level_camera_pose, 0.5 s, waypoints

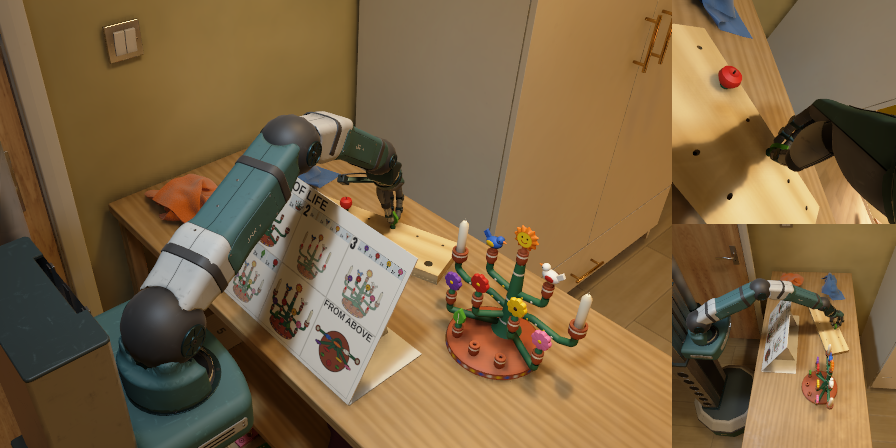R 141 956 1311, 12 99 -11, 32 7 95, 6, tips 15 36 124, 21 57 124, 4 57 125. Base. Camera 1015, 1 60 80, 100 -1 0
R535739578512599489532507595006t500500500i500500500m500500500 B500500500

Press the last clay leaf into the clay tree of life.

R536722573512599488533508594000t501511496i499494498m501496498
